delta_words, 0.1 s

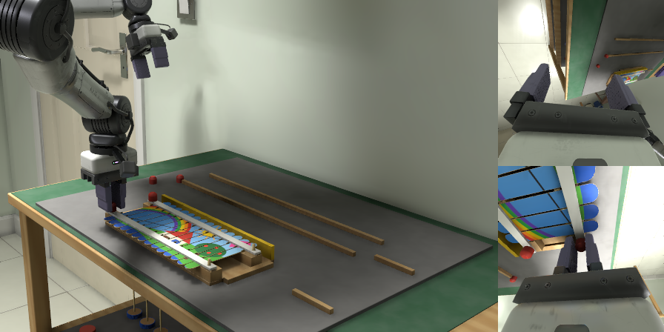R -259 437 1182, 0 100 0, -75 0 -66, 17. L -250 256 1705, 26 92 -31, 58 -40 -71, 94. Base. Camera 492, 0 29 96, 100 -1 0

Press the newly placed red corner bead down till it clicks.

R up 2 tipaway 0 close 3 L right 0 B500500500
